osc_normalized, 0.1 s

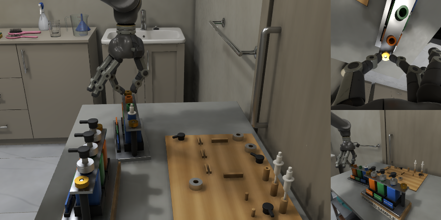R 395 457 134, -1 -5 -100, -78 -62 4, 18, tips 0 -22 175, 30 114 165, 0 19 177, -30 114 166. Camera 748 -539 537, -20 89 -42, 98 22 0

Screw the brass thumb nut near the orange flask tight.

[-0.001, -0.002, 0.008, -0.001, 0.013, 0.047, 0.96, 0.000, -0.006, -0.001, 0.000, 0.000, 0.000, 0.000, 0.015, 0.006, 0.000, 0.000, 0.000]
